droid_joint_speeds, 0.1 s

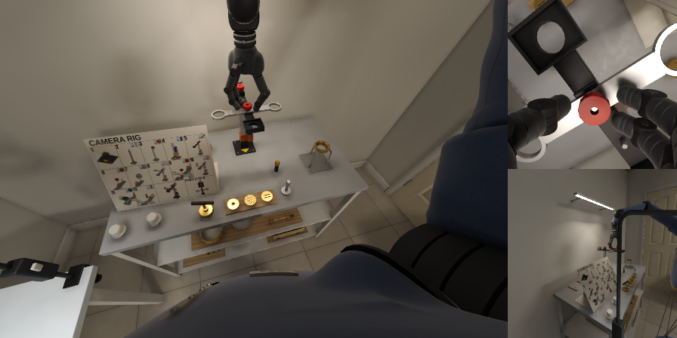R joints 133 29 -119 114 -71 31 116, 676 -120 331, 0 -1 -100, 58 81 -1, 44, tips 0 -33 176, 15 34 178, -15 31 178. Torso joints 631. Base. Camera 130 -21 660, 61 -13 -78, -22 -98 0

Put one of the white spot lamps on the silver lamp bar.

[0.06, -0.04, 0.07, -0.05, -0.07, 0.12, 0.03, 0.57, 0.000, -0.009, 0.000, 0.000, 0.000, 0.000, 0.000, 0.011, 0.000, 0.001, 0.000, 0.000, 0.00]
